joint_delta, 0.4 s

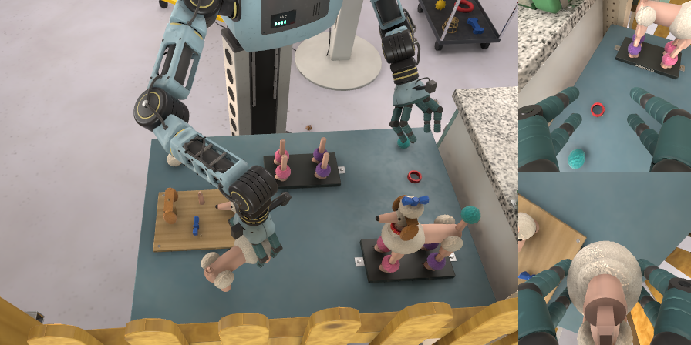R joints 54 43 -45 77 60 -100 9, 550 -322 128, 1 0 -100, 98 20 1, 69, tips 20 -42 130, 19 43 131, -19 43 131, -19 -43 131. L joints 5 30 -25 138 4 -88 128, 473 178 171, 72 0 -69, 0 -100 0, 57, tips 19 37 131, 19 -37 131, -19 -37 131, -19 37 131. Torso joints 686. Base. Camera 916 -486 981, -51 25 -82, 43 90 0

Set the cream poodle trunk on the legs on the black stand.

R486543491640548467312485t499527496i502459490m502458489r502541490 L500500500500500500500501i500500500m500500500r500500500 B500500500
